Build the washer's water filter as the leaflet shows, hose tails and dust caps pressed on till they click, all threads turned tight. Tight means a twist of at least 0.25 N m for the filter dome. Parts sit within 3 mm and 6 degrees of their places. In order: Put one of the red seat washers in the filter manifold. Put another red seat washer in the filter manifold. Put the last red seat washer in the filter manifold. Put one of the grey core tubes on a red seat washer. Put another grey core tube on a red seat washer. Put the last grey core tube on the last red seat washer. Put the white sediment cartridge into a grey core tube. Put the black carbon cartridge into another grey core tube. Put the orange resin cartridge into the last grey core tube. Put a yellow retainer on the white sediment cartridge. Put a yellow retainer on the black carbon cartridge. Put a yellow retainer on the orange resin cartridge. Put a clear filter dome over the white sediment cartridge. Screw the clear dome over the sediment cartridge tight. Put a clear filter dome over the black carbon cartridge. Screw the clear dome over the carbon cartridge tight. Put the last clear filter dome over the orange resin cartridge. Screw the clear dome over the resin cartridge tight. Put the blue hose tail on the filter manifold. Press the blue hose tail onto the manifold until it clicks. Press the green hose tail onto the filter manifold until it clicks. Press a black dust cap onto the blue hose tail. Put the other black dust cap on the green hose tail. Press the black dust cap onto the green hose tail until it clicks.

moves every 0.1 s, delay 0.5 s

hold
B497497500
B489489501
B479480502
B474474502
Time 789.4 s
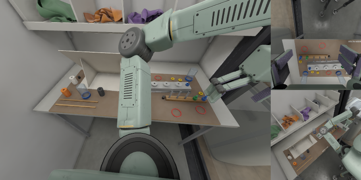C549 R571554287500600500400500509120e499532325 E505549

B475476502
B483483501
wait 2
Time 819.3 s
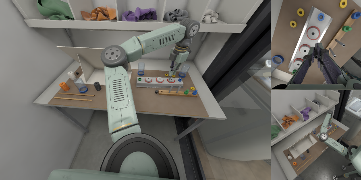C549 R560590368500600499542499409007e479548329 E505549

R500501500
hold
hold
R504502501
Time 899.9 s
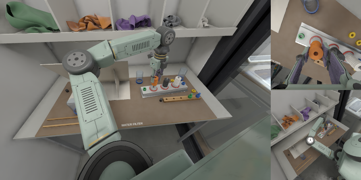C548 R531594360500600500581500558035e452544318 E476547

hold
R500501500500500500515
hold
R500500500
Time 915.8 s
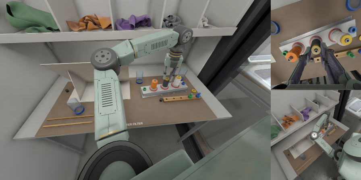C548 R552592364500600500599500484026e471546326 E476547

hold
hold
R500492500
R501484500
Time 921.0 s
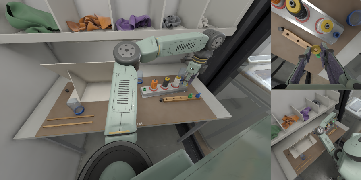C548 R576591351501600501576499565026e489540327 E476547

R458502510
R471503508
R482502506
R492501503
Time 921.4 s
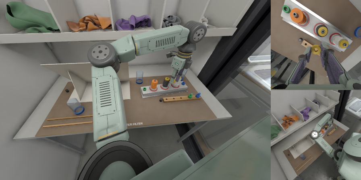C548 R554585351501600500576499565026e469540323 E476547

R497500501
hold
hold
hold
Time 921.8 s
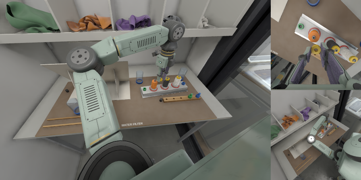C548 R536586355501600500576500565026e455542319 E476547

R496501505
R492502509
R492505509
R495507506
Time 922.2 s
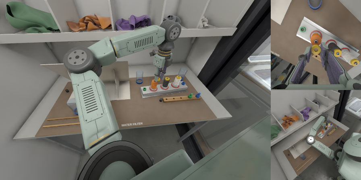C548 R534586356500600500576500565026e454542318 E476547

R498509503
R499509501
R500509500
R500508500
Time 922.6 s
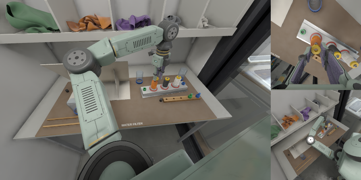C548 R532587358500600500576500565026e453542318 E476547

R500505500
R500502500
hold
hold
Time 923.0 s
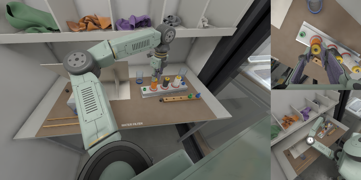C548 R531590360500600500576500565026e452544318 E476547

R500501500500500500514
hold
R500500500
hold
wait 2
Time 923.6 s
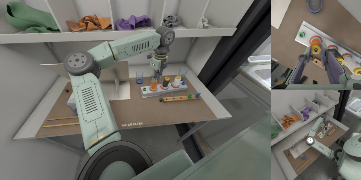C548 R531592360500600500576500565026e452545319 E476547

hold
hold
R500493500
R502485501
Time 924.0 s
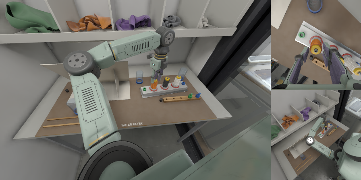C548 R531592360500600500576500565040e452545319 E476547

R511480504502502502500e515492504
R523480508504505504500
R535486513507507506500
R543492516509509507528
R546498517510510506500
R547501518510510506500
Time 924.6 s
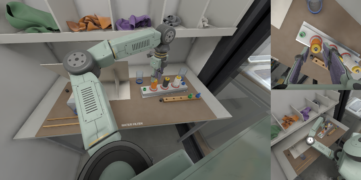C548 R531589360500600500576500565040e452543318 E476547

R547503519510509505500
R547504519509509504500
R546506520509509503500
R546508521509509503500
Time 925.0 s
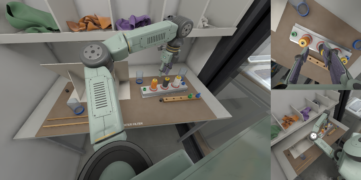C548 R545583365493599509582501557041e468539323 E476547

R545510521509508503500
R544511522508508502500
R539512521508508502500
R531511519507507502500
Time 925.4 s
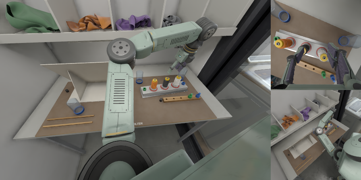C548 R565583372487596523589501546068e490538325 E476547

R522508514506505501500
R514506509504503500500
R506504505
R502502503
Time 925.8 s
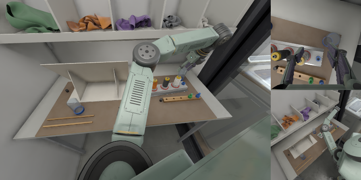C548 R584587381486592536594501534068e510541325 E476547

hold
R500500500
hold
hold
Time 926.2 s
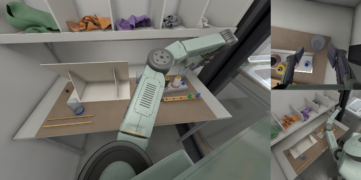C548 R594590387487589543596501528068e520545323 E476547

R499506503
R499513506
R498519509
R497522511
R496523512
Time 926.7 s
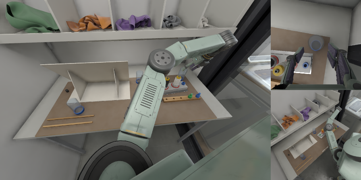C548 R595591388488589544596500527068e521546323 E476547

R497522511
R498517508
R498512506501501500480
hold
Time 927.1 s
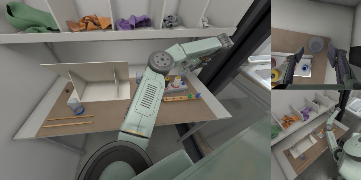C548 R595596390487589544596500527068e521548324 E476547

R499502501500500500500
hold
hold
R500491498
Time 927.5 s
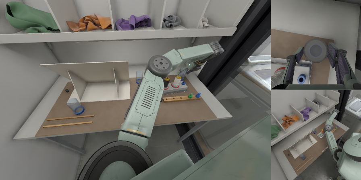C548 R593605394487589544596500527068e521553326 E476547

R500481495500499500494
R497467485501498500500
R494460474501497500500
R490456468501496500500
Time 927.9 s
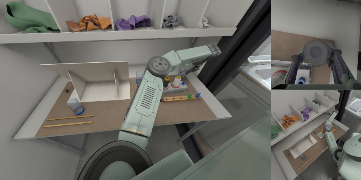C548 R593606396488589545596500527053e520554326 E476547

R486457466501495501500
R482459467500494501500
R477463469499493500500
R470473473498493500500e473485498
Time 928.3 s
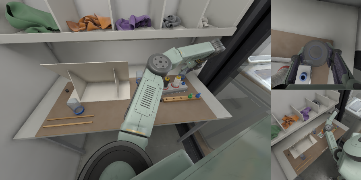C548 R592599392487588545596500528052e519549325 E476547

R467487479498494501500e471499504
R473499486498495501500e477506506
R483505492498497500500e484504504
R493505496
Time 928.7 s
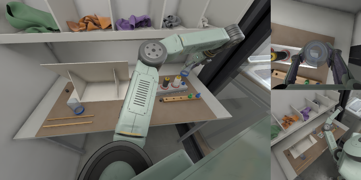C548 R587581379484587546594499534052e511537323 E476547

R498503498
hold
hold
hold
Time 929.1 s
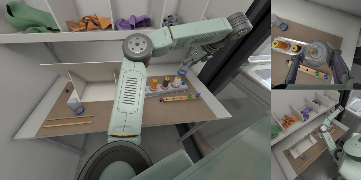C548 R574573369480588543591500542052e500534323 E476547

R500508500
R500517500
R500525500
R500528500
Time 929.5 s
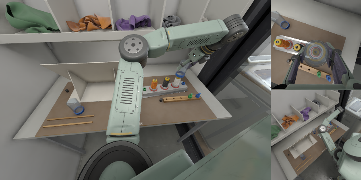C548 R573575368480589542590500543052e497534324 E476547

R500529500
R500529500
R500523499
R500517500
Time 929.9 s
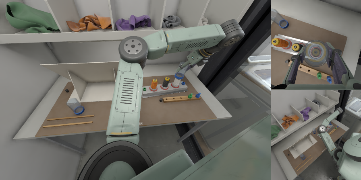C548 R573580368480589542590500543052e497536324 E476547

R500509500
hold
hold
R500502500500500500512
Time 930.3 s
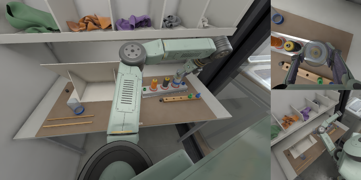C548 R573593368480589542590500543052e496541327 E476547

hold
hold
hold
hold
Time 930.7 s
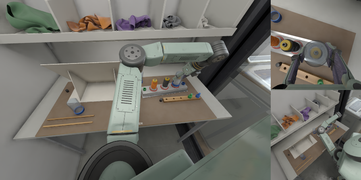C548 R573595368480589542590500543052e496543328 E476547

hold
R500500500498499499500
R500499500496500498500
R500498500494500497500
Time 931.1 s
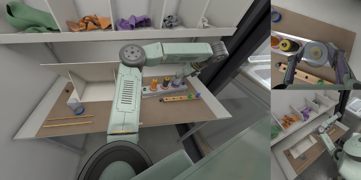C548 R572596368480589542590500543064e496543328 E476547

R500497500492500496500
R500497500491500496500
R500497500491500496500
R500497500490500495500
R500497500490500495500
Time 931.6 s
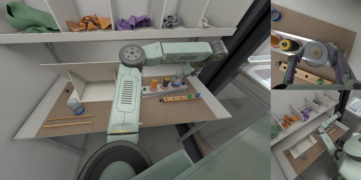C548 R572596368481590539590500543064e495543328 E476547

R499497500491500496500
R500497500491500496500
R500497500490500495500
R500498500490500495500
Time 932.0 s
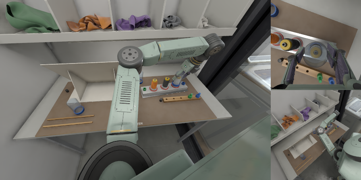C548 R573594368487595527590500543064e494545328 E476547

R500498500492500496500
R501498500494500497500
R501499500496500498500
hold
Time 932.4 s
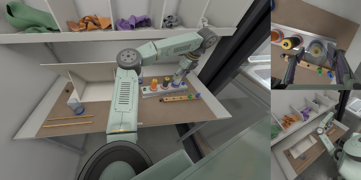C548 R572593368493599513590500543064e493548329 E476547

hold
hold
R500499500500499500497
R500500500500495500500
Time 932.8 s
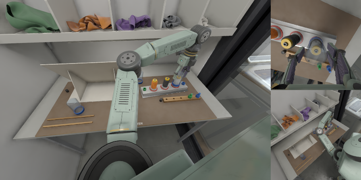C548 R573592368499600501590500543064e493550330 E476547

R500500500500481500500
R500500500500468500486
R500500500500475500500
R500500500500488500500
R500501500500496500500
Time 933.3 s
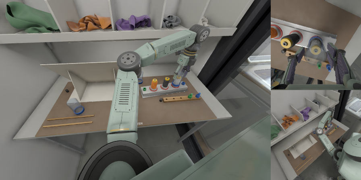C548 R573592368500600499590500544064e493551330 E476547

hold
R500501500500500500493
R500501500500500500504
R500501500500501500500
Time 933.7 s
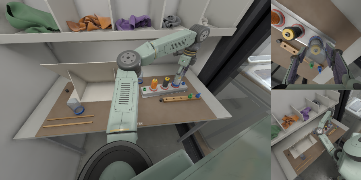C548 R573592368500600500571500571053e493549330 E476547

R500502500500507500500
R500503500500516500500
R500503500500532500500
R500503500500547500500
